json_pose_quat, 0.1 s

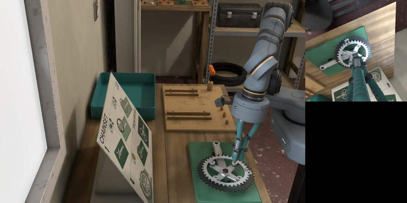R 366 252 120, 11 11 -99, -35 93 7, 7. Base. Camera 652 1112 799, -2 -87 -49, -100 1 2
{"arm": {"position": [0.366, 0.252, 0.120], "rotation": [0.065, -0.175, 0.981, 0.046], "gripper": 0.007}, "base": [0.000, 0.000, 0.000]}

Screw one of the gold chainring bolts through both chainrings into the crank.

{"arm": {"position": [0.356, 0.278, 0.098], "rotation": [0.003, -0.244, 0.970, 0.002], "gripper": 0.000}}
